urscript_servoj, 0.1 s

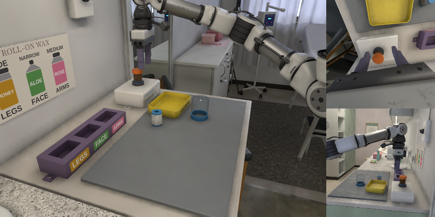R joints 30 109 -79 70 -75 107 -158, 818 74 149, -1 0 -100, -37 93 0, 61. Torso joints 541. Base. Camera 240 720 385, 55 -71 -43, -79 -61 0
servoj([0.5242, 1.8980, -1.3771, 1.2252, -1.3121, 1.8645, -2.7499])
rq_move(113)
set_torso([0.541])
set_base([0.000, 0.000, 0.0000])

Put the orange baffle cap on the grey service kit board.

servoj([0.4414, 1.8905, -1.4193, 1.0574, -1.3639, 1.8564, -2.8512])
